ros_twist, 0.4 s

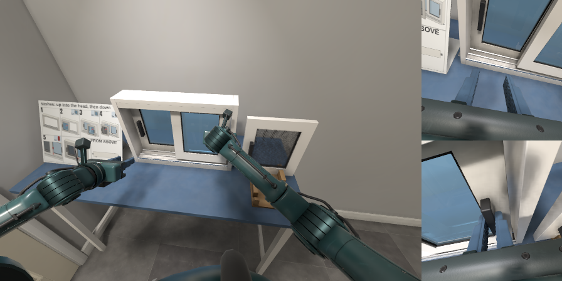R 635 31 186, 81 -1 -58, -1 -100 -1, 13. L 469 354 184, 88 -1 -47, -1 -100 1, 40. Base. Head 7 38. Camera 116 10 576, 78 9 -61, 12 -99 0

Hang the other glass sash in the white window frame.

right_twist: {linear: {x: 0.031, y: -0.001, z: -0.008}, angular: {x: 0.01, y: -0.26, z: -0.02}}
right_gripper: {position: 0.000}
left_twist: {linear: {x: 0.000, y: 0.000, z: 0.000}, angular: {x: 0.00, y: 0.00, z: 0.00}}
left_gripper: {position: 0.040}
cmd_vel: {linear: {x: 0.000, y: 0.000}, angular: {z: 0.000}}
head: {pan: 0.00, tilt: 0.00}
